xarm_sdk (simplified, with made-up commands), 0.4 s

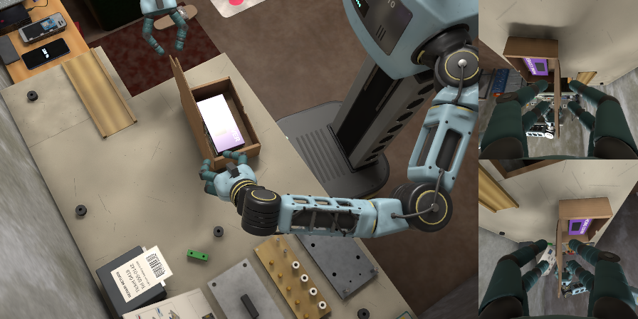R 557 -164 178, 5 74 -67, -100 7 0, 30, tips 19 -23 131, 19 23 131, -19 23 132, -19 -23 131. L 555 176 178, 6 -74 -67, 100 8 0, 30, tips 19 23 131, 19 -23 131, -19 -23 131, -19 23 131. Base. Camera 704 522 1114, -19 -34 -92, -92 38 5
right.set_servo_cartesian([556.7, -163.7, 178.4, -180.0, 47.9, -93.8])
right.set_gripper_position(228)
right.move_thumb(18.7, -23.1, 131.2)
right.move_index(18.6, 23.0, 131.4)
right.move_middle(-18.6, 23.0, 131.5)
right.move_ring(-18.6, -23.1, 131.4)
left.set_servo_cartesian([554.7, 175.8, 178.3, 179.7, 47.9, 94.2])
left.set_gripper_position(228)
left.move_thumb(18.7, 23.1, 130.7)
left.move_index(18.6, -23.0, 131.1)
left.move_middle(-18.6, -23.0, 130.9)
left.move_ring(-18.6, 23.1, 130.9)
base.move(0.0, 0.0, 0.0)

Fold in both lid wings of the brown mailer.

right.set_servo_cartesian([559.5, -131.8, 149.4, -180.0, 47.9, -93.8])
right.set_gripper_position(119)
right.move_thumb(18.7, -15.8, 131.2)
right.move_index(18.6, 14.6, 131.4)
right.move_middle(-18.6, 14.6, 131.5)
right.move_ring(-18.6, -14.8, 131.4)
left.set_servo_cartesian([557.9, 143.8, 150.1, 179.8, 47.9, 93.8])
left.set_gripper_position(139)
left.move_thumb(18.7, 17.3, 130.7)
left.move_index(18.6, -16.0, 131.1)
left.move_middle(-18.6, -17.5, 130.9)
left.move_ring(-18.6, 16.2, 131.0)
